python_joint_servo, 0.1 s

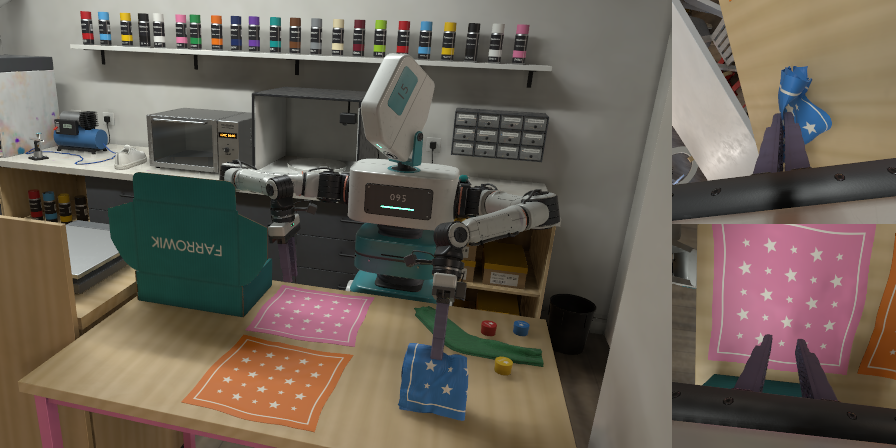R joints 106 71 -94 125 -75 90 -36, 355 -264 111, 0 13 -99, 100 1 0, 34. L joints 106 31 -106 79 -98 66 -38, 667 183 127, 49 1 -87, -87 0 -49, 4. Torso joints 318. Base. Camera 1704 224 747, -92 -24 -32, -27 96 4
right.servo_j([1.846, 1.238, -1.643, 2.184, -1.314, 1.571, -0.620])
right.gripper.move(0.034)
left.servo_j([1.846, 0.535, -1.848, 1.378, -1.714, 1.153, -0.668])
left.gripper.move(0.004)
torso.move(0.318)
base.move(0.000, 0.000, 0.000)

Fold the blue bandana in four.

right.servo_j([1.847, 1.237, -1.643, 2.184, -1.314, 1.571, -0.619])
left.servo_j([1.853, 0.607, -1.876, 1.549, -1.820, 1.111, -0.540])
left.gripper.move(0.006)
